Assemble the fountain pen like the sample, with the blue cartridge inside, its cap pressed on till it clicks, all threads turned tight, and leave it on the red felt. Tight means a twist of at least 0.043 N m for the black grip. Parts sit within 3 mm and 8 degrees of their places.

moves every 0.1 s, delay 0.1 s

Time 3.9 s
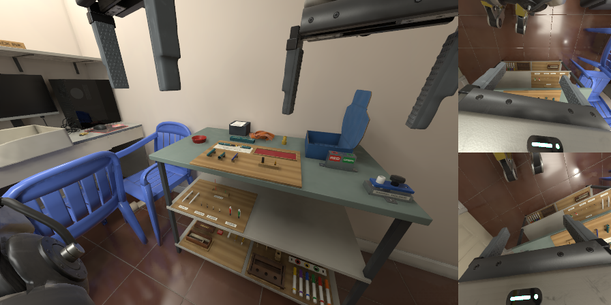C524 R533509294500600500420500559110e559472229 L473501301500600500420500559110e413481281 E536525

hold
R500498500 L500498500
R500493500e500493500 L500493500e500493500
R500486500e500485500 L500486500e500486500
R500480500e500480500 L500480500e500480500
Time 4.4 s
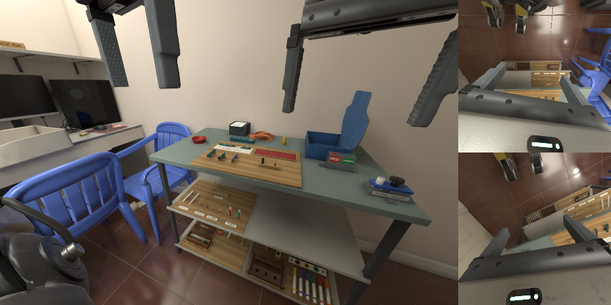C524 R533508294500600500420500559110e559473229 L473500301500600500420500559110e413481281 E536525

R500476500e499479501 L500476500e501478500
R500475500e499479501 L500475500e502477500
R500477500e500479501 L500478500e501478500
R500478500e500479500 L500478500e500479500
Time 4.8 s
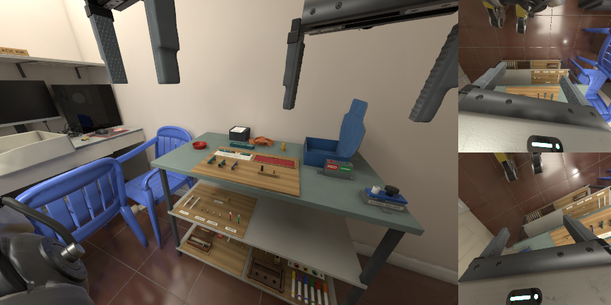C524 R533507294500600500420500559110e558473229 L473499301500600500420500559110e413481281 E536525

R500479500e500479500 L500479500e500479500
R500480500e500479500 L500480500e500479500
R500481500e500479500 L500480500e500479500
R500480500e500479500 L500480500e500479500
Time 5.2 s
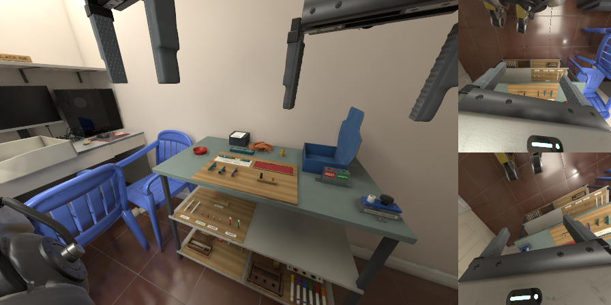C524 R533507294500600500420500559110e558473229 L473499301500600500420500559110e413481281 E536525

R500479500e500479500 L500480500e500479500
R500479500e500479500 L500479500e500479500
R500480500e500479500 L500479500e500479500
R500483500e501479499 L500483500e499481501
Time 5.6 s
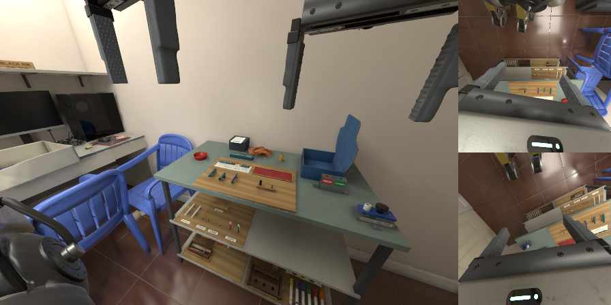C524 R533507294500600500420500559110e558473229 L473499301500600500420500559110e413481281 E536525

R500489500e502482499 L500489500e497485501
hold
R500499500
hold
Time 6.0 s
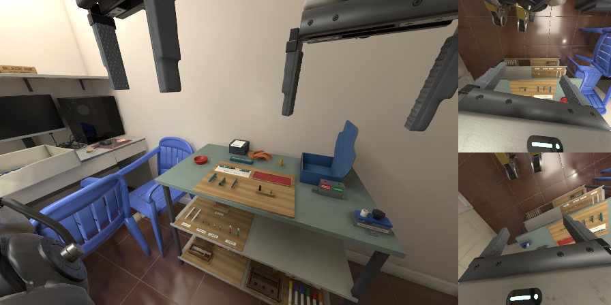C524 R533509294500600500420500559110e559472229 L473501301500600500420500559110e413481281 E536525

hold
hold
B501500501
B507500507
B518500517
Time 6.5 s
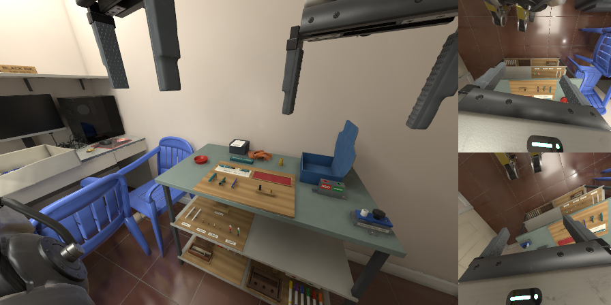C524 R533509294500600500420500559110e559472229 L473501301500600500420500559110e413481281 E536525

B530501528
R501501503 B542501538
B551502546
L500500501 B557503553
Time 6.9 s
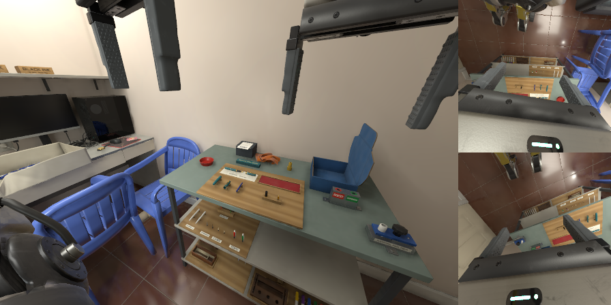C524 R533509294500600500420500559110e559472229 L473501301500600500420500559110e413481282 E536525

B562503557
B564503559
B564504559
B561504557
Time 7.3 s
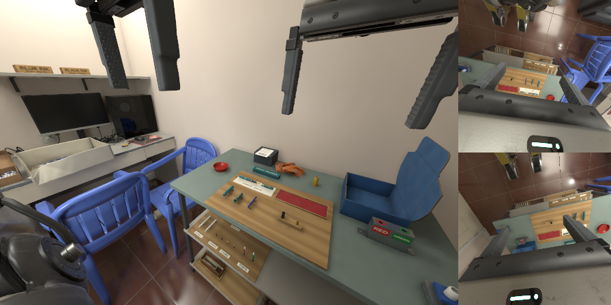C524 R533509294500600500420500559110e559472229 L473501301500600500420500559110e412481281 E536525

B557503553
B550502546
B540502538
B529501528
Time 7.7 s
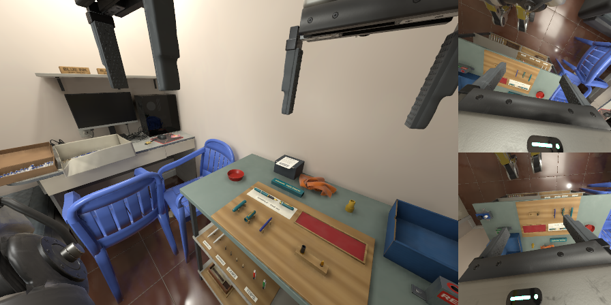C524 R533509294500600500420500559110e558472229 L473501301500600500420500559110e412481281 E536525

B518500517
R500499498 B507500507
hold
hold
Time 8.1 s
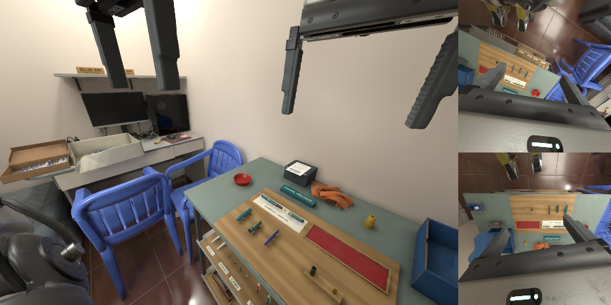C524 R533509294500600500420500559110e558472229 L473501301500600500420500559110e412481281 E536525

L500500500
hold
hold
hold
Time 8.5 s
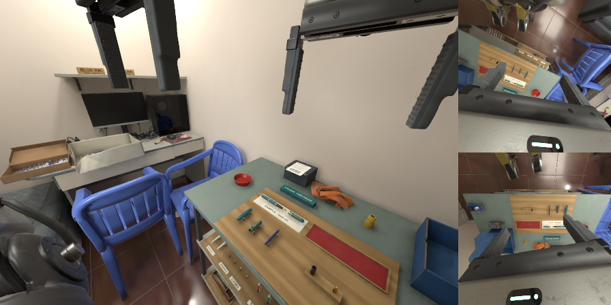C524 R533509294500600500420500559110e559472229 L473501301500600500420500559110e413481281 E536525

E497503
E479521
E452549
E428574
E421582
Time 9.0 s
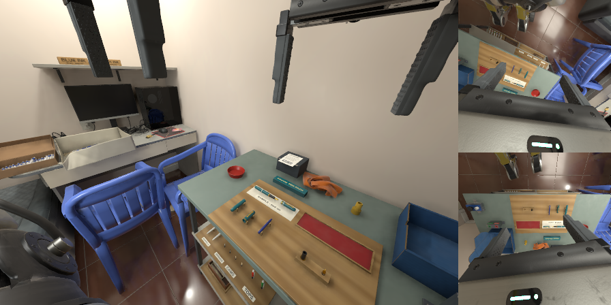C529 R528507297500600500415500553110e558470234 L467499299500600500415500553110e409479275 E532529

E437566
hold
hold
hold
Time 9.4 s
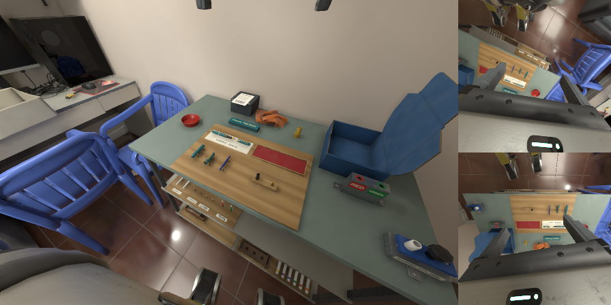C546 R506500305500600500404500527110e554464253 L448492290500600500404500527110e399472250 E515546

hold
hold
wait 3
L497501502500499499500
L493502504501498498500
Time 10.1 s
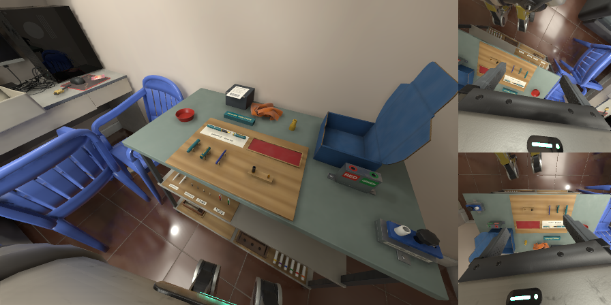C547 R506500305500600500403500526110e553463254 L447492289500600500403500526110e398472249 E514547

L488504507502496497500
L483506511503495496500
L479509514503494496500e485515499
L476512516503493495500e483519498
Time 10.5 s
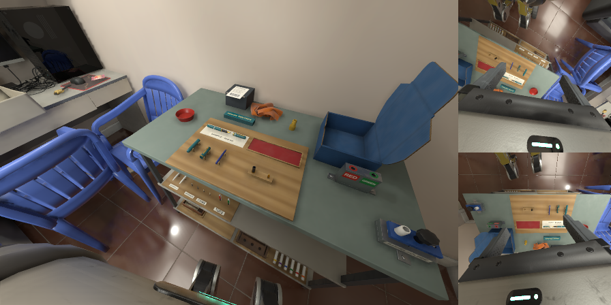C547 R506500305500600500403500526110e553463254 L442494293504600503402504521110e394476250 E514547

L474515518503492493500e480524501
L472520521503491493500e478529504
L471525523503492493500e478533506
L473530525503492493500e479537509
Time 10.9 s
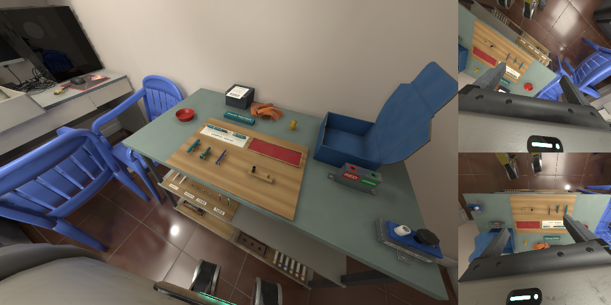C547 R506500305500600500403500526110e553463254 L431500301513599508401513509110e385486250 E514547

L477535527502493493500e481540513
L483539529501494493500e483544516
L489543530501495493500e487546520
L497546531500497494500e492545524
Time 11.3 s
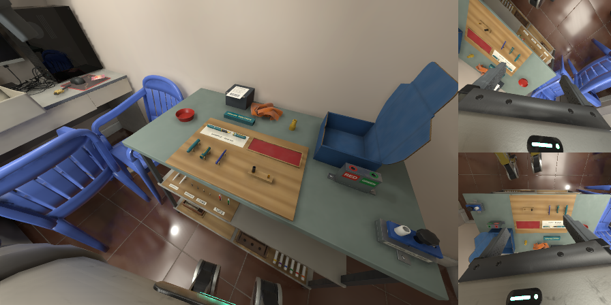C547 R506500305500600500403500526110e554463254 L421515312523596513403524500110e377504256 E514547

L507548532499499496500e497544529
L517549531499501497500e503543533
Re500501500 L526548529498503497500e508541535
L535546526498505499500e513538537
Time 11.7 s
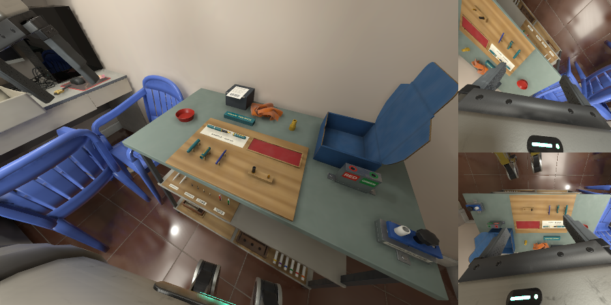C547 R506500305500600500403500526110e554463254 L424536326531594512405531497110e376524268 E514547

L544540524499507501500e519531540
L550537520499508503500e524526541
L553531516501509504500e528521540
L555527512503510505500e531517538
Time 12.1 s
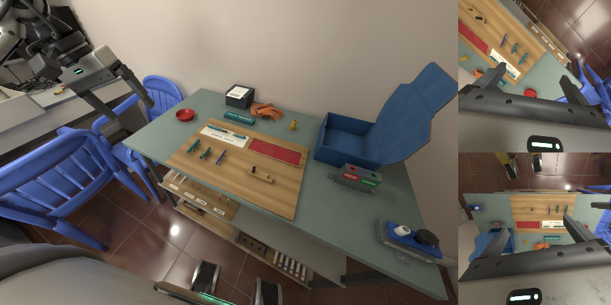C547 R506500305500600500403500526110e554463254 L442555336531595506405530506110e384538286 E514547

L555522508504511505500e532510535
L554517505506511506500e532503532
L550513503507511507500e532499529
L546510500507510506500e531498525
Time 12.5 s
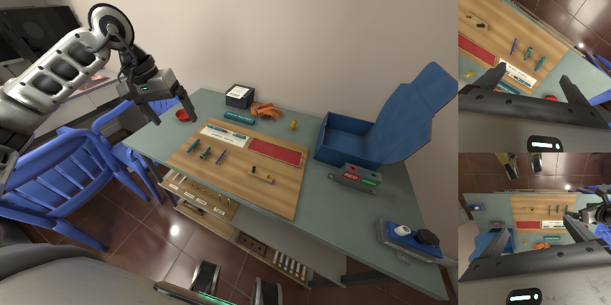C547 R506500305500600500403500526110e553463254 L466564340524597508405521523110e398543301 E514547

L541507499508510506500e529497521
L535505498508509506500e528495518
L530504497507508505500e523494514
L524503497506506504500e520494511
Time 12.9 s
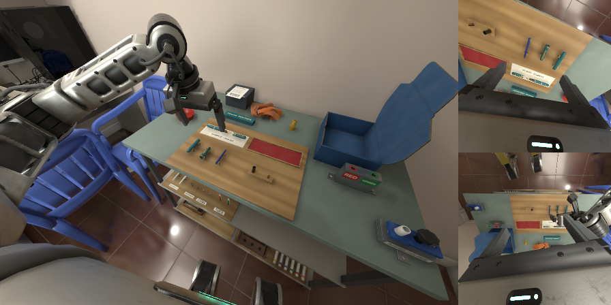C547 R506500305500600500403500526110e553463254 L484568340515598516408508538110e412541311 E514547

L518502498505505503500e516496508
L513501498504504502500e510497505
L508500499
hold
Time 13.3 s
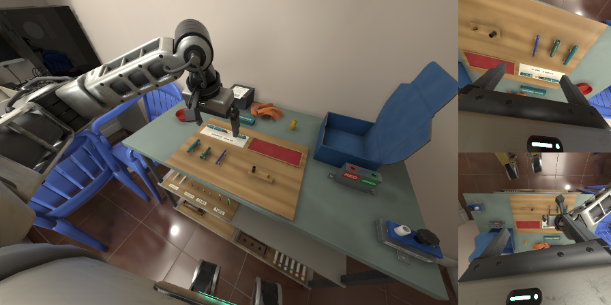C547 R506500305500600500403500526110e553463254 L493569339512597523411500546110e419539315 E514547

L500500500
hold
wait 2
R501501500
R504505501499500500500
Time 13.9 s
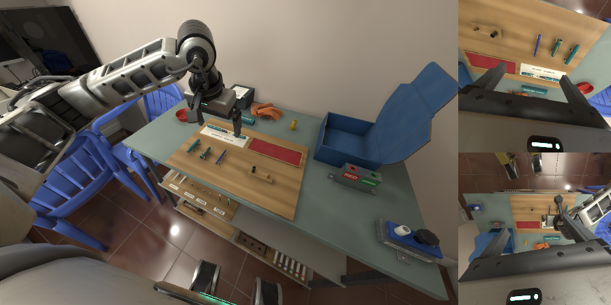C547 R506500305500600500403500526110e553463254 L494569338512597523411500546110e419539315 E514547

R508510503497500499500e509505509
R512516505496500499500e514509515
R515521506496500499500e519513517
R519526506495500498500e522516520
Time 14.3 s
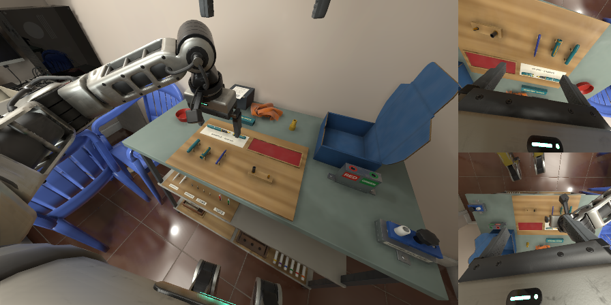C547 R510505306501600496403502526110e557465257 L494569338512597523411500546110e419539315 E514547

R522530507495500498500e526521523
R523534507495500498500e530526524
R525537507496500499500e532531524
R526540507497500499500e534535522
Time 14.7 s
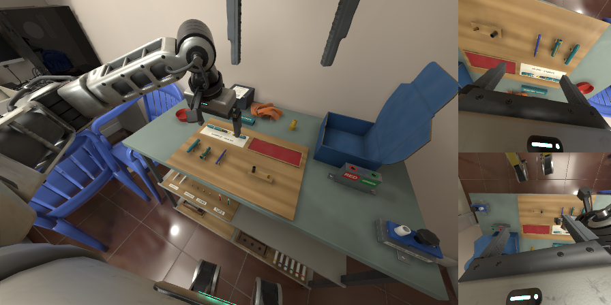C547 R519519309504599488404506525110e569474267 L494569338512597523411500546110e419539315 E514547

R526541506498501500500e534540520
R526542505e534543516
R526542505501502501500e533546512
R525540504502504501500e532547507
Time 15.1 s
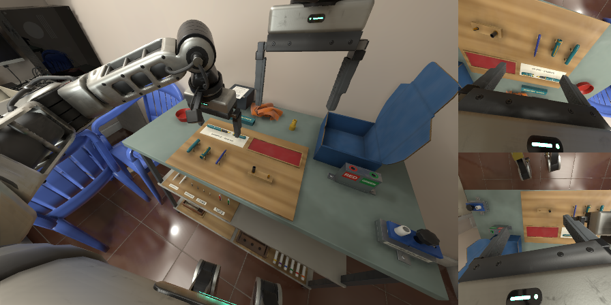C547 R532539312503599487404506527110e587496276 L494569338512597523411500546110e419539315 E514547

R524539503503505501500e529547503
R523536502504505501500e526545499
R521533501505506501500e523541495
R520530500505507500500e519537493
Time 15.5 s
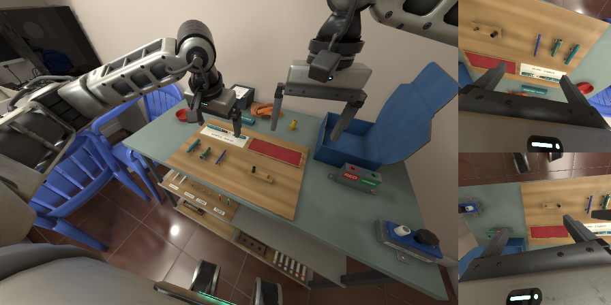C547 R542555313500600492406503535110e599516276 L494569338512597523411500546110e419539315 E514547

R518526499504507500500e517533491
R516522499504506500500e515528490
R513517499503505500500e512521491
R510513498503504500500e508516492
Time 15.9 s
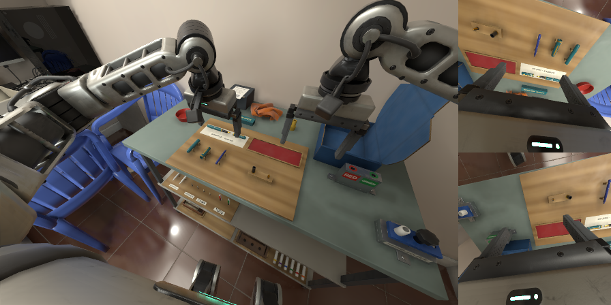C547 R549565312500600498410500544110e605528272 L494569338512597523411500546110e419539315 E514547

R507508499e506511494
R504504500501501500500
hold
hold
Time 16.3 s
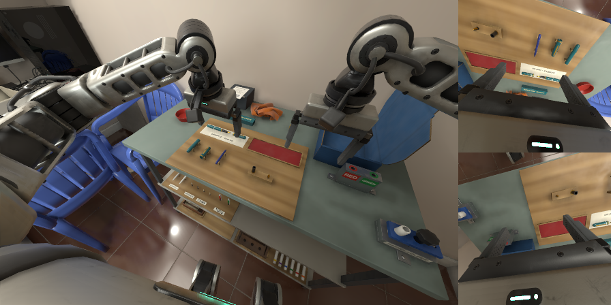C547 R551567312500600500411499546110e607531270 L494569338512597523411500546110e419539315 E514547

hold
R492509501500500499460e496498504 L500509500500500500460
R484519503500500499460e493498507 L500520500500500500460
R477529506499500500460e488505511 L500530500500500500460
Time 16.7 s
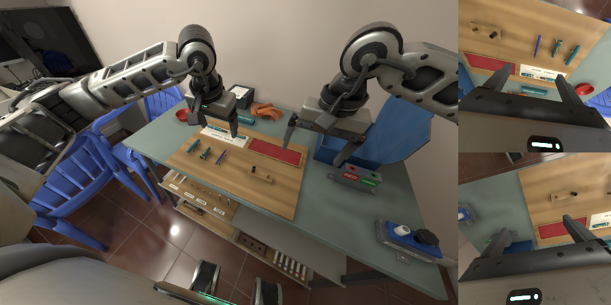C547 R549570312500600500411500546093e606531271 L494572338512597523411500546075e419540315 E514547

R473535507499500500460 L500536500500500500460
R471537507500500500460 L500538500500500500460
R471535506500500500484 L499536500500500500490
R478529505 L500528500
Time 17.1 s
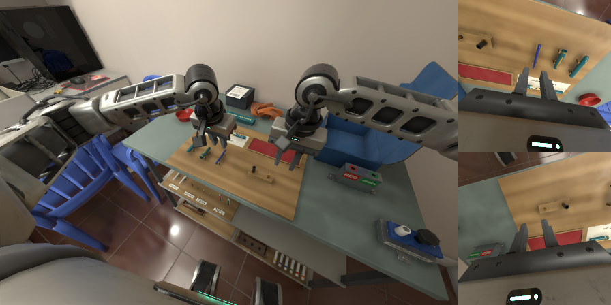C547 R537585315501600499411501546024e599535277 L494587338512597523411500546022e418546313 E514547

R485520504 L500519500
R492509502 L500509499
R497503500
hold
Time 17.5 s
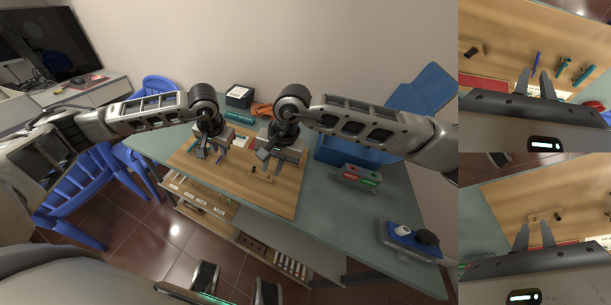C547 R532592317501600499411501546024e593540280 L493594338512597523411500546022e417550311 E514547

L501500500
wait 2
R501507500 L501507502
R501515500 L501514504
R500518500 L502517504
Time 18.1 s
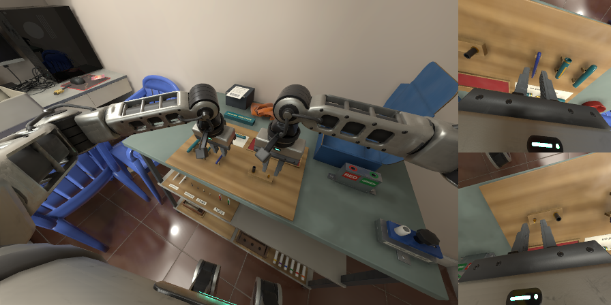C547 R532593317501600499411501546024e593540280 L494595339512597523411500546022e417550311 E514547

R500515500 L502514504501500500500
R500509500 L501508502
L500503501
hold
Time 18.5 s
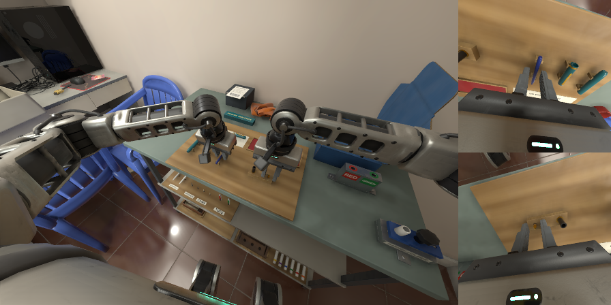C547 R532599317501600499411501546024e593543279 L495601340512597523411500546022e418552311 E514547

hold
R500500500500501500476 L500500500500500500478
hold
hold
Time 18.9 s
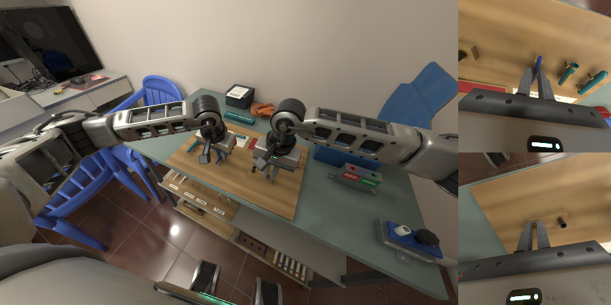C547 R532599317500600499412501547006e593543279 L494601340512596523411500546007e418552311 E514547

hold
R500499500 L499498501
R500493500 L497488505
R500486500 L493479512
R499479501 L485484526
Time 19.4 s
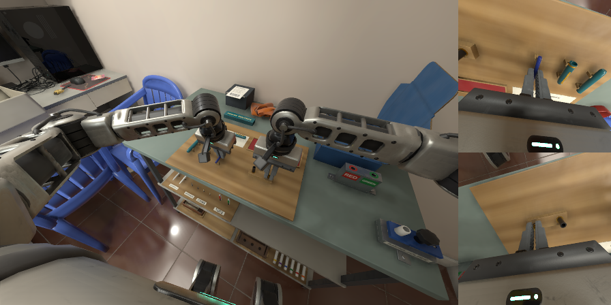C547 R532598317500600499412501547006e593543279 L494599341512596523411500546006e418551311 E514547

R496476502 L479494539
R489481505 L475500545
R484489508 L474502545
R481496509 L476504543
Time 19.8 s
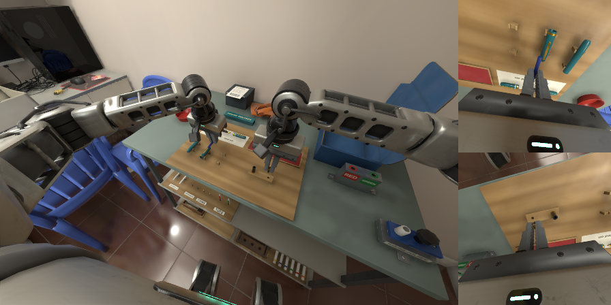C547 R530590318500600499412501547006e591539281 L486595356512597523411500546006e415548311 E514547

R482499510 L479506538
R485501508 L486511523
R488502506 L493515507
R493503503 L498512499
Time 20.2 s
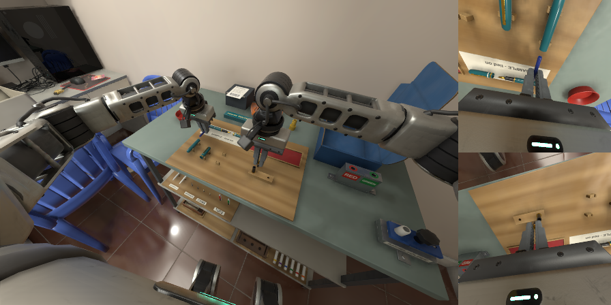C547 R522589322501600499412501547006e584538285 L477598371512597523411500546006e416547312 E514547

R498504501
hold
R501501500
hold
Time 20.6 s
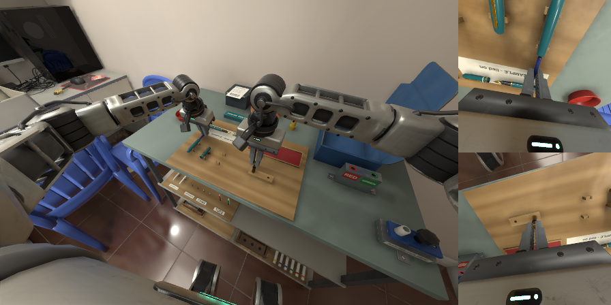C547 R520590323500600499412501547006e582538286 L477601371512596523411500546006e415548311 E514547

hold
R500499500500500500505 L500500500500500500505
hold
L499501498
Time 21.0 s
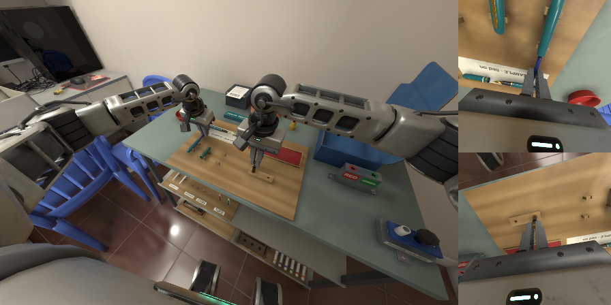C547 R521590323500600499412501547006e582538286 L477601371512596523411500546007e415548311 E514547

R500501499 L498501496
L497500494
R500501500 L497500492
L496500492
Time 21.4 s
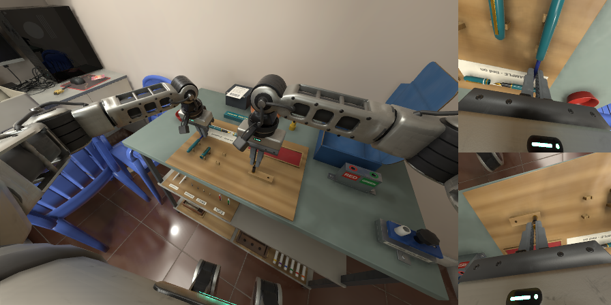C547 R521590322500600499412501547006e582538286 L476601369512596524411500546007e413548310 E514547

L496500494
hold
L500500499
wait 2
R500501500
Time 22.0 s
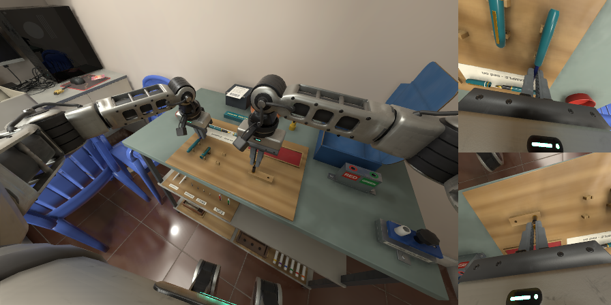C547 R521590322500600499412501547006e582538286 L475601367512596523411500546007e412548309 E514547

R500503500
R500504500
R500503500
R500502500
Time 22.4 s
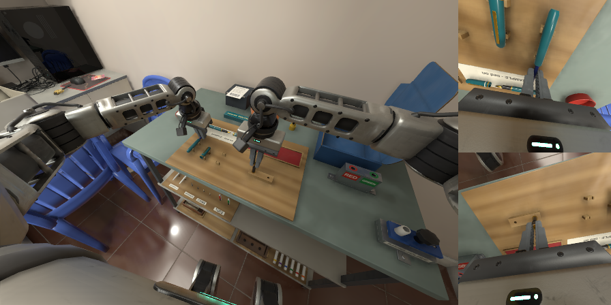C547 R521591322500600499412501547006e582539286 L475601367512596523411500546007e412548309 E514547

hold
hold
hold
R500504500500500500490 L499500498500500500490
R500508500 L499500497
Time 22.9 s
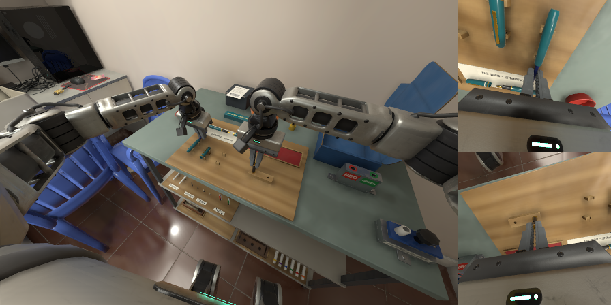C547 R521591322500600499412501547006e582539286 L475601367512596523411500546007e412548309 E514547

R500510500 L498500497
R500509500 L498500498
R500511500 L499501498
R500512500 L500501498
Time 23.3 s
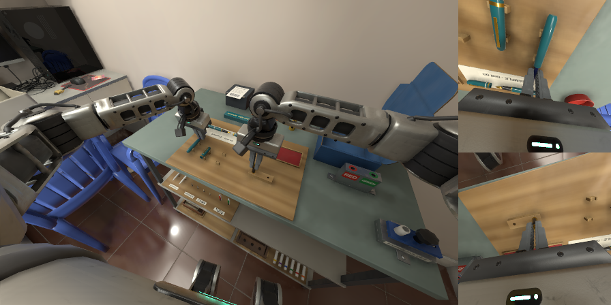C547 R521594323500600500412500547006e582540286 L474601366512596524411500546006e410548309 E514547

L499500498
L499500499
R500504500 L500501501
R500500499 L501501503
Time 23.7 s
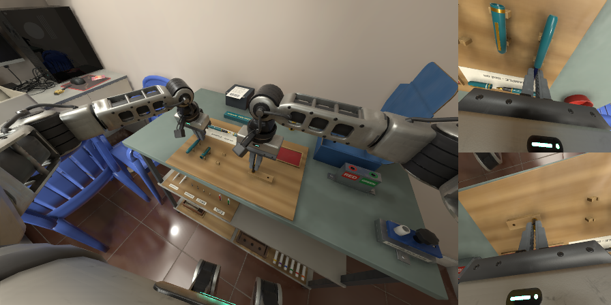C547 R521595323501600500412501547006e582541286 L474601365512596524411500546006e410548308 E514547

hold
R500499500
hold
hold
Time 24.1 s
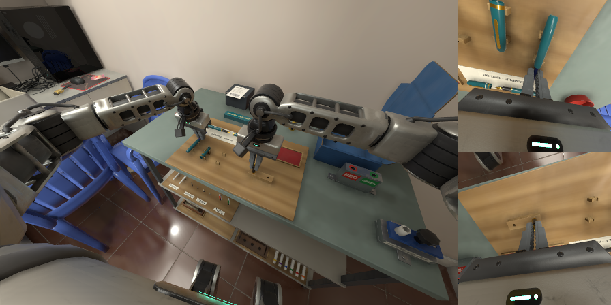C547 R521594322501600499412501547006e582541286 L474601365512597523411500546006e410548308 E514547

hold
R500500500500500500516 L500500500500500500522
hold
hold
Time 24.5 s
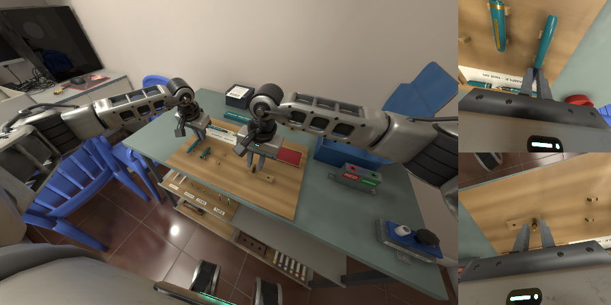C547 R521594322500600499412501547022e582540286 L474601365512597523411500546025e410548308 E514547

hold
R500501500 L500499500500499500500
R500505500 L500492499499490498500
R500510500 L499484497497478495500
R500512499 L497486495496464491500
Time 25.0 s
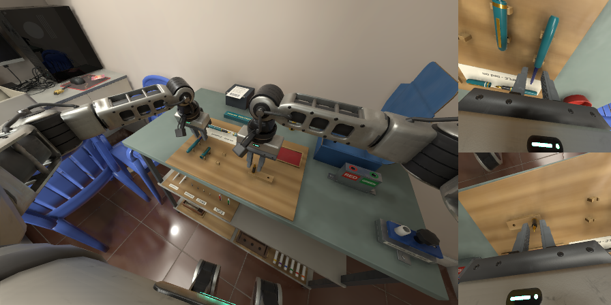C547 R521595322500600499412501547022e582541286 L474600365512596524409501541028e410548308 E514547

R500510499 L496492494495453488500
R500506500 L496497493494448487500
L496499493493447487500
L496500492493447487500
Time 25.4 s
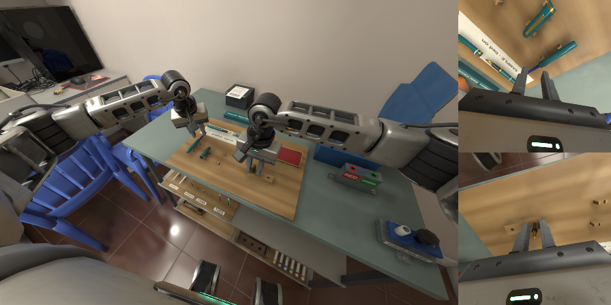C547 R521599322501600499412501547022e582543285 L472595363512596524404517478028e408548307 E514547

L496500493493447487500
L496501493493447487500
L496500493494447487500
L496500493494446487500
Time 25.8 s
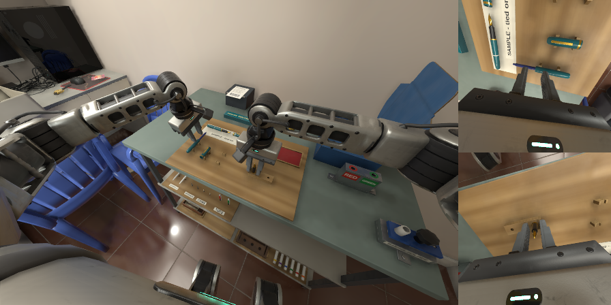C547 R521599322500600499412501547022e582543285 L470595359512597523463526411028e406552304 E514547

L497500493493446487500
L497501493493447487500
L497502492494447488500
L496504492494448488500
